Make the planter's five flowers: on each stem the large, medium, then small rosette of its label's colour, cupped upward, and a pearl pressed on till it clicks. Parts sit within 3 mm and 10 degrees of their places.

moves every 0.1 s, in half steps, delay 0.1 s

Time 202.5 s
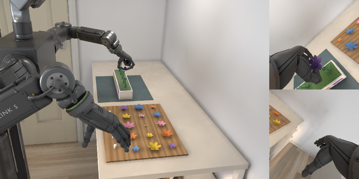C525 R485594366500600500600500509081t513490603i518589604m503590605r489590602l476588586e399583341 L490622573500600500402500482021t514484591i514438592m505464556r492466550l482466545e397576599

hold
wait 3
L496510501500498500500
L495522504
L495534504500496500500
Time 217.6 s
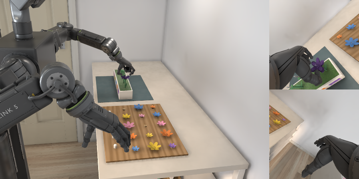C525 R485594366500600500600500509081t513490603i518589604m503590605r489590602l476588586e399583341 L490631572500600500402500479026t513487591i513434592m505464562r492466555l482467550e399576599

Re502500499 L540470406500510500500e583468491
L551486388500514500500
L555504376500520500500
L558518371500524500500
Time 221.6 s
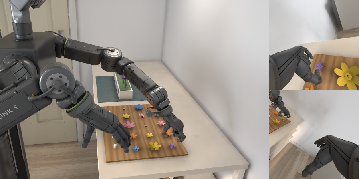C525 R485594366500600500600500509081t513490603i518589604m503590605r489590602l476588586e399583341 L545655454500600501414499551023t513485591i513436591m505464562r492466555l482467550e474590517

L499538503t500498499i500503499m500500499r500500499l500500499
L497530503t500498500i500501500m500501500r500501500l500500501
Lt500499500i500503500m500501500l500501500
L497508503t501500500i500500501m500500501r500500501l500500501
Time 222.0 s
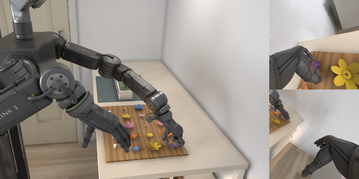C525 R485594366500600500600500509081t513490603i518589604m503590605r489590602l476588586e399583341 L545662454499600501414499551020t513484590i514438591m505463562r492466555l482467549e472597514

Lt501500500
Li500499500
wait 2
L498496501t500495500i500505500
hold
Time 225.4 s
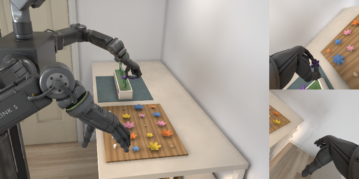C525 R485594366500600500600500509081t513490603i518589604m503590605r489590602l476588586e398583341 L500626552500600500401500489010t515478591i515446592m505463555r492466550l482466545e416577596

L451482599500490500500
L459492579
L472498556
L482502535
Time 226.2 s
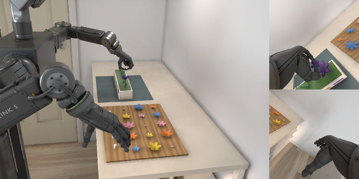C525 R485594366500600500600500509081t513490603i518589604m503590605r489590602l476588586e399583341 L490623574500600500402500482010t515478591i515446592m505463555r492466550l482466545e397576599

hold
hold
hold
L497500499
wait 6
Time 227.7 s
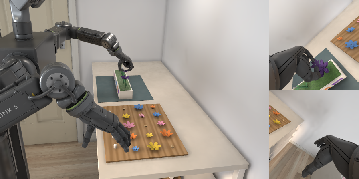C525 R485594366500600500600500509081t513490603i518589604m503590605r489590602l476588586e399583341 L490626574500600500402500481010t515478591i515446592m505463555r492466550l482466545e397576599

L498524501
L497516499
L497512499
L497508499
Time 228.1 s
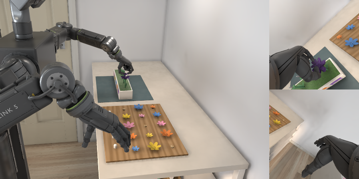C525 R485594366500600500600500509081t513490603i518589604m503590605r489590602l476588586e399583341 L490630574500600500402500481010t515478591i515446592m505463555r492466550l482466545e398576599

L498506501
L498506501
L498506501
hold
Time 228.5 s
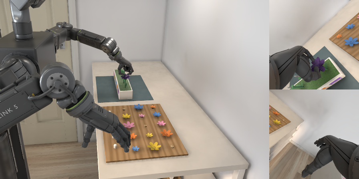C525 R485594366500600500600500509081t513490603i518589604m503590605r489590602l476588586e399583341 L490632574500600500402500481010t515478591i515446592m505463555r492466550l482466545e398576599

hold
hold
hold
L498504501
L498508501
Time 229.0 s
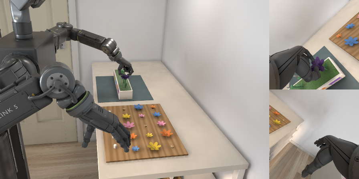C525 R485594366500600500600500509081t513490603i518589604m503590605r489590602l476588586e399583341 L490632574500600500402500481010t515478591i515446592m505463555r492466550l482466545e398577599

hold
L497504499
hold
hold
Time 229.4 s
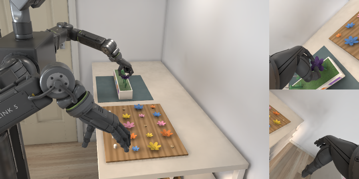C525 R485594366500600500600500509081t513490603i518589604m503590605r489590602l476588586e399583341 L490634574500600500402500481010t515478591i515446592m505463555r492466550l482466545e398577599

hold
Lr500499499
Lt499501499i500500499m500500502r500500501l500500501
L498498501t498507500i499492500m500500505l500501503
Lt498511500i498486500m500500505r500502503l500500503
Lt498510501m500500505r500502503
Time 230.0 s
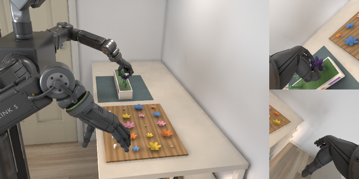C525 R485594366500600500600500509081t513490603i518589604m503590605r489590602l476588586e399583341 L490634573500600500402500481013t514480591i514444591m505463558r492466551l482466546e398577599

Lt499506500i499493500l500500501
Lt501503500r500500502l500500501
Lr500499502l501501502
hold
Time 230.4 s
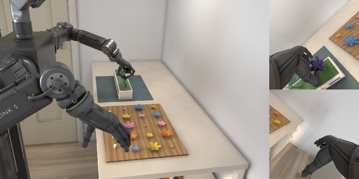C525 R485594366500600500600500509081t513490603i518589604m503590605r489590602l476588586e399583341 L490634574500600500402500481030t513490591i513432592m505463563r492467554l482466549e398577599

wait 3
L498496501
L497492499
L497486499
L501476491
L507464483
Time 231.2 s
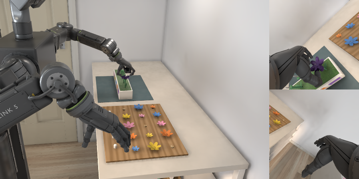C525 R485594366500600500600500509081t513490603i518589604m503590605r489590602l476588586e399583341 L490633573500600500402500481030t513490591i513432592m505463563r492467555l483467550e398577599

L517458463500504500500
L526462445500506500500
L536484425500510500500
L544508411500514500500e584504493
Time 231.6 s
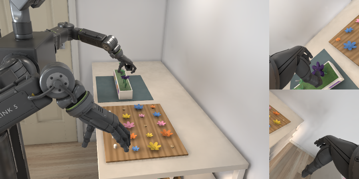C525 R485594366500600500600500509081t513490603i518589604m503590605r489590602l476588586e399583341 L492627569500600500402500482030t513490591i513432592m505463563r492467555l483467550e402576598

L548536404500520500500e593504488
L549556401500522500500e597510480
L546572404500522500500
L543582407499522498500
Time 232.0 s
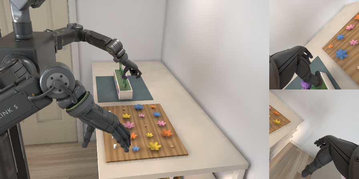C525 R485594366500600500600500509081t513490603i518589604m503590605r489590602l476588586e399583341 L500631554499600500400499491030t513490591i513432592m505463563r492467555l483467550e416577597

L539584415499520498500
L534582425499516498500
L528572440499512498500
L521562455
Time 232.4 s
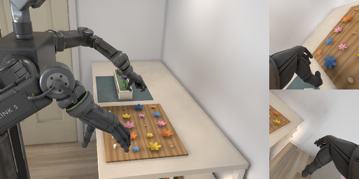C525 R485594366500600500600500509081t513490603i518589604m503590605r489590602l476588586e399583341 L507644540499600500400499503030t513490591i513432592m505463563r492467555l483467550e430582591

L513544470
L507528483
L502514493
L499506498
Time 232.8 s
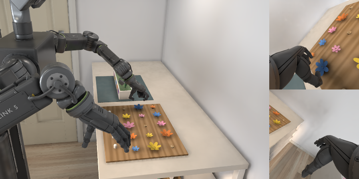C525 R485594366500600500600500509081t513490603i518589604m503590605r489590602l476588586e398583341 L510652534500600500400500506030t513490591i513432592m505463563r492467555l483467550e436587588

hold
hold
hold
L498512501
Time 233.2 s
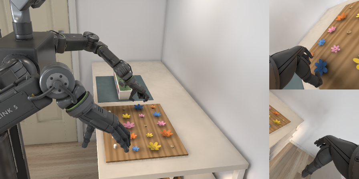C525 R485594366500600500600500509081t513490603i518589604m503590605r489590602l476588586e398583341 L510653534500600500400500505030t513490591i513432592m505463563r492467555l483467550e436587587

L499526503
L499538503
L499542503e508512493
L499538503
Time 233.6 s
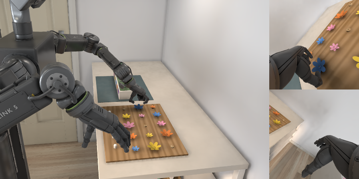C525 R485594366500600500600500509081t513490603i518589604m503590605r489590602l476588586e398583341 L510657534500600500400500506030t513490591i513432592m505463563r492467555l483467550e436589587

L498530501
L498518501
hold
hold
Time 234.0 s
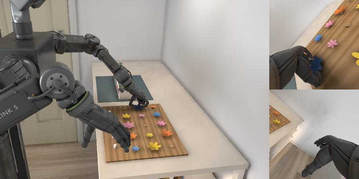C525 R485594366500600500600500509081t513490603i518589604m503590605r489590602l476588586e399583341 L510662534500600500400500505030t513490591i513432592m505463563r492467555l483467550e437590586

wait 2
Lt500495500i501505500
Lt501490500
L501498502i501505500
Lt500497500i500505500
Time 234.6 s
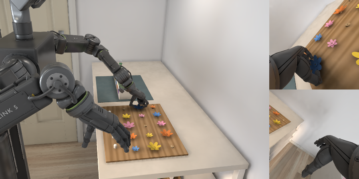C525 R485594366500600500600500509081t513490603i518589604m503590605r489590602l476588586e399583341 L510662534500600500400500505024t513486591i514435592m505463563r492467555l483467550e437590586

Lt500499499
hold
Lt500497499
Lt500498499i500501499
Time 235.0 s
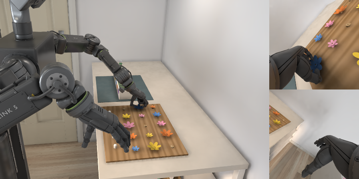C525 R485594366500600500600500509081t513490603i518589604m503590605r489590602l476588586e399583341 L510662534500600500400500506021t514485591i514439592m505463563r492467555l483467550e438590586

Lt500497499i501505498m500500499r500500499l500500499
Lt500496499m500500497r500500498l500500498
L498498501r500500497
L498496501m500500497l500500498
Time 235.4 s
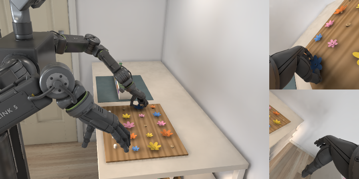C525 R485594366500600500600500509081t513490603i518589604m503590605r489590602l476588586e399583341 L510662534500600500400500505021t514484591i514439592m505463561r492467554l482467549e438590586

L498492501m500500497r500500498l500500498
L498486501
L497476503
L495462510m500500498r500499498l500499498
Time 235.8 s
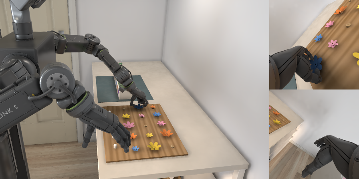C525 R485594366500600500600500509081t513490603i518589604m503590605r489590602l476588586e399583341 L510661534500600500400500506021t514484591i514439592m505463558r492467552l482467547e437590586

L491444522
L485424537500498500500
L478410554500496500500
L472400568500494500500
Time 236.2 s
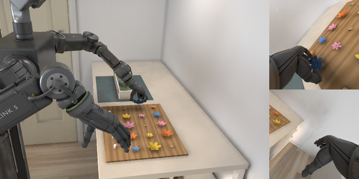C525 R485594366500600500600500509081t513490603i518589604m503590605r489590602l476588586e399583341 L509654537500600500400500505021t514484591i514439592m505463556r492466550l482466545e434587589

L466400581501492502500
L465400590500490500500
L463404597501488502500
L461410602500486500500
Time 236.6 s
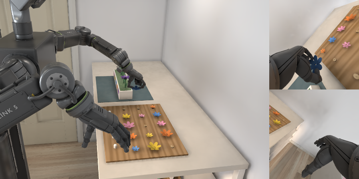C525 R485594366500600500600500509081t513490603i518589604m503590605r489590602l476588586e398583341 L505638548500600500400500501021t514484591i514439592m505463556r492466550l482466545e423580594

L459420609500486500500
L456430614500486500500
L454444621500486500500
L452456626501486502500
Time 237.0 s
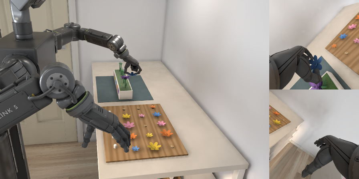C525 R485594366500600500600500509081t513490603i518589604m503590605r489590602l476588586e399583341 L499625565500600500400500494021t514484591i514439592m505463556r492466550l482466545e408576598

L451470629500488500500
L449480629500488500500
L450492627500490500500
L454502619500490500500e450506496
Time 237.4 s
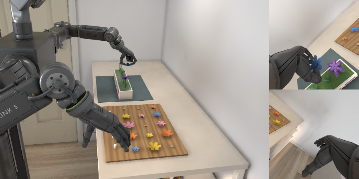C525 R485594366500600500600500509081t513490603i518589604m503590605r489590602l476588586e399583341 L492619586500600500401500487021t514484591i514439592m505463556r492466550l482466545e395575598

Re500500500 L461510602
Re498500501 L468516580e473508496
L477518558
L485518537
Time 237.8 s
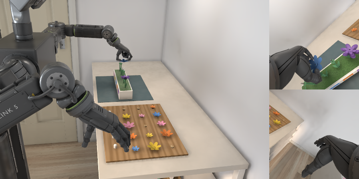C525 R485594366500600500600500509081t513490603i518589604m503590605r489590602l476588586e399583341 L486620603500600500402500483021t514484591i514439592m505463556r492466550l482466545e388576598

L490514520503498501500
hold
hold
L497500499500500500500
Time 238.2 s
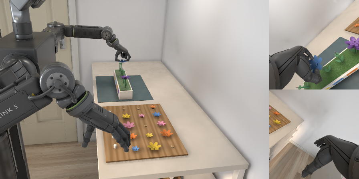C525 R485594366500600500600500509081t513490603i518589604m503590605r489590602l476588586e399583341 L484622608500600500402500482021t514484591i514439592m505463556r492466550l482466545e387576598

hold
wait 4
L499508498
L499520498
L499530498
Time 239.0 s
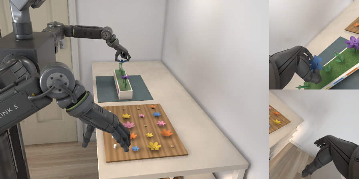C525 R485594366500600500600500509081t513490603i518589604m503590605r489590602l476588586e399583341 L484623608500600500402500482021t514484591i514439592m505463556r492466550l482466545e387576598

L498534501
L498530501
L498524501
L497516499
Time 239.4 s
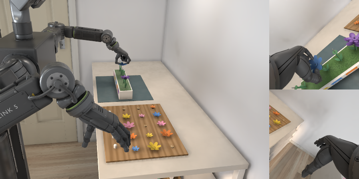C525 R485594366500600500600500509081t513490603i518589604m503590605r489590602l476588586e399583341 L484628608500600500402500482021t514484591i514439592m505463556r492466550l482466545e387576598

L497510499
L497508499
L498506501
L498506501
